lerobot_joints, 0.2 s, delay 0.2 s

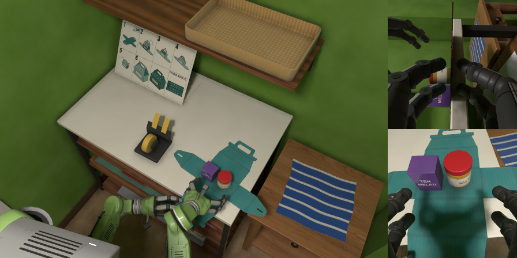R joints -32 -40 76 75 -5 -82 154, 542 -36 89, 77 -4 -64, -11 -99 -8, 99, tips 19 -58 147, 18 58 147, -18 61 146, -18 -60 146. L joints 15 -25 34 68 121 -92 -77, 469 51 -1, 48 -88 0, 0 0 -100, 12, tips 18 12 147, 18 -16 147, -18 -16 147, -18 14 147. Torso joints 612. Base. Camera 78 -238 1232, 50 28 -82, 48 -87 -1
{"right_j1.pos": -32.4, "right_j2.pos": -40.1, "right_j3.pos": 76.0, "right_j4.pos": 75.0, "right_j5.pos": -5.0, "right_j6.pos": -81.7, "right_j7.pos": 154.5, "right_grip.pos": 79, "right_thumb_x.pos": 18.7, "right_thumb_y.pos": -57.7, "right_thumb_z.pos": 146.7, "right_index_x.pos": 18.4, "right_index_y.pos": 57.7, "right_index_z.pos": 146.7, "right_middle_x.pos": -18.4, "right_middle_y.pos": 61.0, "right_middle_z.pos": 146.2, "right_ring_x.pos": -18.4, "right_ring_y.pos": -60.3, "right_ring_z.pos": 145.9, "left_j1.pos": 15.3, "left_j2.pos": -25.4, "left_j3.pos": 34.1, "left_j4.pos": 67.8, "left_j5.pos": 120.5, "left_j6.pos": -91.8, "left_j7.pos": -76.5, "left_grip.pos": 10, "left_thumb_x.pos": 18.4, "left_thumb_y.pos": 12.5, "left_thumb_z.pos": 146.9, "left_index_x.pos": 18.4, "left_index_y.pos": -15.8, "left_index_z.pos": 146.6, "left_middle_x.pos": -18.4, "left_middle_y.pos": -15.8, "left_middle_z.pos": 146.6, "left_ring_x.pos": -18.4, "left_ring_y.pos": 14.0, "left_ring_z.pos": 146.9, "t1.pos": 612.4, "forward.pos": 0.0, "left.pos": 0.0, "turn_left.pos": 0.0}

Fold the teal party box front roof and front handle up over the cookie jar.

{"right_j1.pos": -7.7, "right_j2.pos": -34.2, "right_j3.pos": 79.0, "right_j4.pos": 71.4, "right_j5.pos": 27.6, "right_j6.pos": -74.0, "right_j7.pos": 127.4, "right_grip.pos": 79, "right_thumb_x.pos": 18.6, "right_thumb_y.pos": -57.5, "right_thumb_z.pos": 146.5, "right_index_x.pos": 18.4, "right_index_y.pos": 57.4, "right_index_z.pos": 146.6, "right_middle_x.pos": -18.4, "right_middle_y.pos": 58.5, "right_middle_z.pos": 146.5, "right_ring_x.pos": -18.4, "right_ring_y.pos": -58.2, "right_ring_z.pos": 146.7, "left_j1.pos": 11.4, "left_j2.pos": -24.3, "left_j3.pos": 33.7, "left_j4.pos": 67.3, "left_j5.pos": 119.4, "left_j6.pos": -86.7, "left_j7.pos": -78.6, "left_grip.pos": 0, "left_thumb_x.pos": 18.4, "left_thumb_y.pos": 3.6, "left_thumb_z.pos": 147.0, "left_index_x.pos": 18.4, "left_index_y.pos": -8.0, "left_index_z.pos": 146.6, "left_middle_x.pos": -18.4, "left_middle_y.pos": -8.0, "left_middle_z.pos": 146.6, "left_ring_x.pos": -18.4, "left_ring_y.pos": 4.6, "left_ring_z.pos": 147.0, "t1.pos": 612.3, "forward.pos": 0.2, "left.pos": 0.1, "turn_left.pos": 0.0}
